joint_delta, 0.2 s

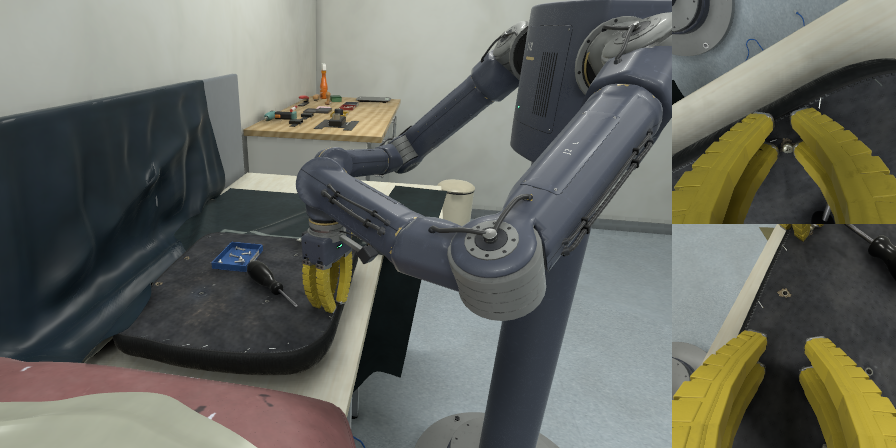R joints 36 29 -53 101 -121 71 -65, 521 3 95, 1 77 -64, 100 1 2, 30. L joints 52 38 -67 103 -158 119 162, 532 212 79, -4 2 -100, 58 81 0, 13. Camera 548 957 563, -3 -92 -39, -100 3 1

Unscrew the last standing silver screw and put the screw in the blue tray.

R498498499493502500497499 L539510446500535461329499
